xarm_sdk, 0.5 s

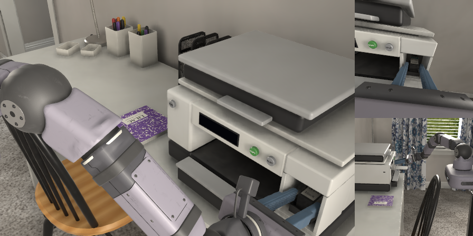R 530 -506 112, 96 -3 -27, -3 -100 0, 39. Camera 25 -710 604, 58 62 -53, 74 -68 0
arm.set_servo_cartesian([530.2, -506.1, 112.3, -179.8, -74.3, -2.0])
arm.set_gripper_position(259)

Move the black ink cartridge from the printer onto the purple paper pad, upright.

arm.set_servo_cartesian([564.3, -507.6, 110.2, -179.5, -74.3, -2.4])
arm.set_gripper_position(233)
